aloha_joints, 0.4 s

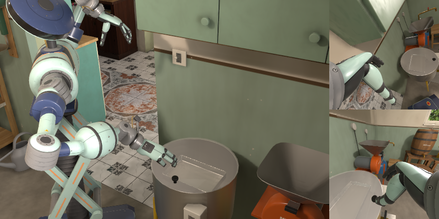R joints 108 97 -130 137 20 -59 123, 450 -407 989, 44 27 -85, 64 -76 9, 62, tips 15 8 124, 23 86 126, 6 86 125, -10 40 67. L joints 148 19 -84 113 -67 94 -84, 314 -20 1356, 0 0 -100, -100 0 0, 96, tips 15 12 123, 21 -106 124, 4 -106 125, -13 -107 122. Torso joints 454. Camera 268 -1502 1858, 14 85 -50, 98 -18 -3
[2.590, 0.325, -1.468, 1.975, -1.171, 1.634, -1.461, 1.00, 0.015, 0.012, 0.123, 0.021, -0.106, 0.124, 0.004, -0.106, 0.125, -0.013, -0.107, 0.122, 1.893, 1.698, -2.261, 2.386, 0.351, -1.026, 2.145, 0.65, 0.015, 0.008, 0.124, 0.023, 0.086, 0.126, 0.006, 0.086, 0.125, -0.010, 0.040, 0.067, 0.454]

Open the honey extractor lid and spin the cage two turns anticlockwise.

[2.588, 0.324, -1.465, 1.976, -1.172, 1.636, -1.459, 1.00, 0.015, 0.012, 0.123, 0.021, -0.106, 0.124, 0.004, -0.106, 0.125, -0.013, -0.107, 0.122, 1.468, 1.463, -2.135, 2.261, 0.038, -1.062, 2.654, 0.65, 0.015, 0.008, 0.124, 0.024, 0.086, 0.126, 0.006, 0.085, 0.125, -0.010, 0.040, 0.067, 0.454]
